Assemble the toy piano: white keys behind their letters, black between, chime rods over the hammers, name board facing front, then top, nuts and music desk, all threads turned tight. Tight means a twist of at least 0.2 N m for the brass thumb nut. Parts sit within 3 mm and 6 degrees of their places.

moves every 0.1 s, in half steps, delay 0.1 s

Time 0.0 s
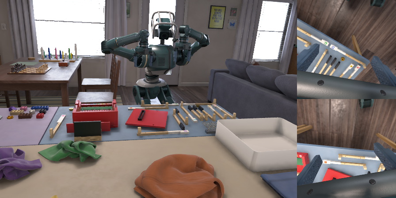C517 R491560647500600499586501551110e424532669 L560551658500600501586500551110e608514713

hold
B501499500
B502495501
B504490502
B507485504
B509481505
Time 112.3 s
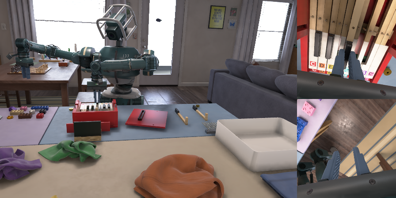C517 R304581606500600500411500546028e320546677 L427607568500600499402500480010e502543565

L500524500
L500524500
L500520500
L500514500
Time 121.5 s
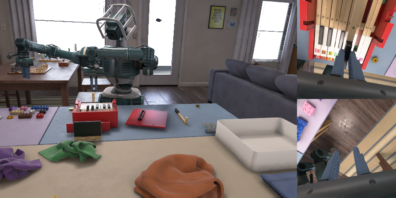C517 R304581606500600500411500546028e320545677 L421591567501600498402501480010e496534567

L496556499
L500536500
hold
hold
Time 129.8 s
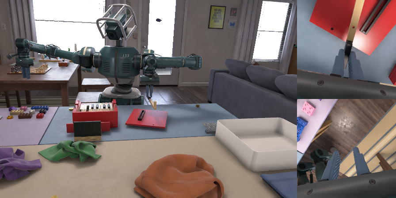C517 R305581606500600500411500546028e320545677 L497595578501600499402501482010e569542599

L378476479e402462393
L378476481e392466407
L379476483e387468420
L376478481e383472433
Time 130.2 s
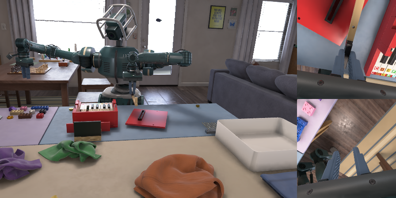C517 R305581606500600500411500546028e320545677 L472590574501600499402501482010e547534579

L376476481498500502500e380474446
L376476481498498502500e382478460
L376476481
L378478481
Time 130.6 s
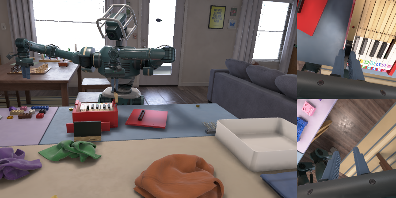C517 R304581606500600500411500546028e320546677 L446586571501600499402501480010e521529569

L378480481
L382486480
L399506483
L420530485
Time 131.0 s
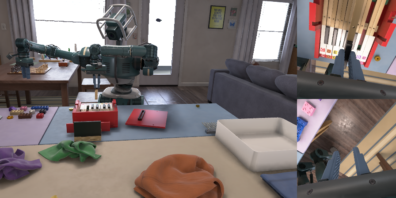C517 R304581606500600500411500546028e320546677 L422583568501600499402501480010e497528569

L445552488
L468562490498498500500
L485564495
L495556497
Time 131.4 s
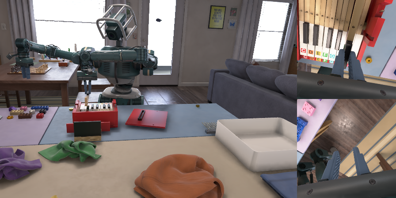C517 R304581606500600500411500546028e320546677 L413595566501600498402500479010e488535568

L500534498
hold
L500502500
hold
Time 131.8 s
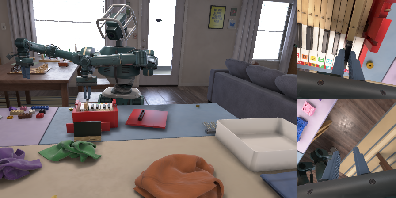C517 R304581606500600500411500546028e320546677 L413600566501600498402500480010e488537568

hold
L500500500502502502500
L500502500504502501500
L500510500504502501500
L500520500
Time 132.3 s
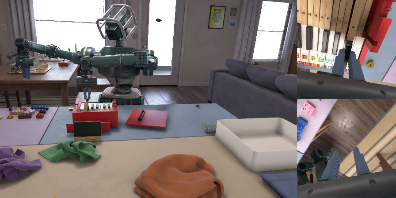C517 R305581606500600500411500546028e320546677 L413600566500600500402500481010e488538568

L500526500
L500526502
L500526502502500500500
L500524500
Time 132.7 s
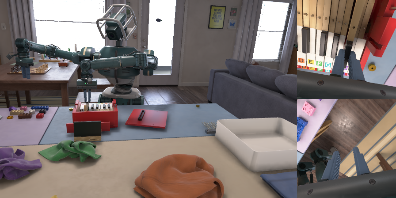C517 R304581606500600500411500546028e320546677 L413606566500600499402500481010e488540567

L500518500
L500492500
hold
hold
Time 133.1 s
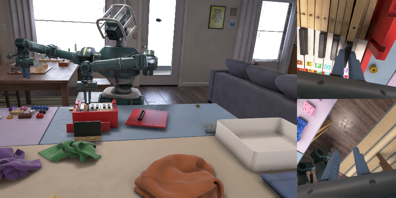C517 R304581606500600500411500546028e320546677 L413606566500600500402500481010e488541567

L500500500
L500500500498500500500
L500490500
L500474500
L500468500504500499500
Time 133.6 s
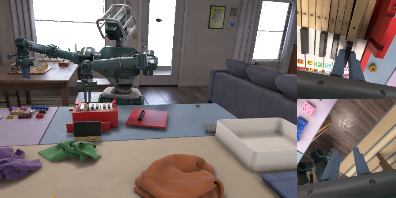C517 R304581606500600500411500546028e320546677 L413604566500600500402500481010e488539567

L500476500513498502500
L500488500513498502500
L500496498508498500500
L500498500502500500500
